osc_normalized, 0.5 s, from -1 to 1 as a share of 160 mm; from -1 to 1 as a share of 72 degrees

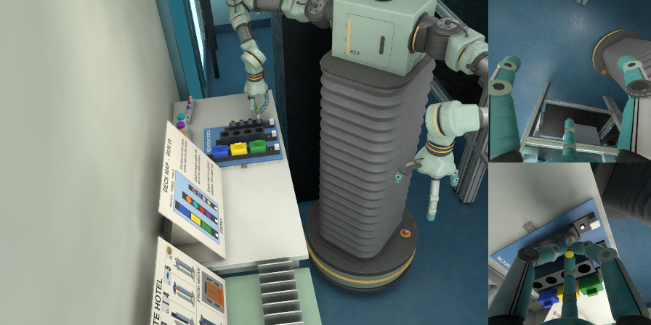R 239 -391 97, 2 0 -100, 23 97 0, 9, tips 0 -12 146, 10 6 146, -12 7 146. L 455 382 270, 0 0 -100, 0 -100 0, 142, tips 0 82 147, 71 -41 147, -71 -41 147. Base. Camera 1297 593 1136, -51 -53 -67, -65 75 -11

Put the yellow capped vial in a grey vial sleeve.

[0.002, 0.001, -0.075, 0.000, 0.000, 0.000, 1.00, 0.000, 0.000, 0.000, 0.000, 0.000, 0.000, 0.000, 0.000, 0.000, 0.000, 0.000, 0.000, 0.000, 0.000, 0.000, -1.00, 0.000, 0.000, 0.000, 0.000, 0.000, 0.000, 0.000, 0.000, 0.000, 0.000, 0.000, 0.000]
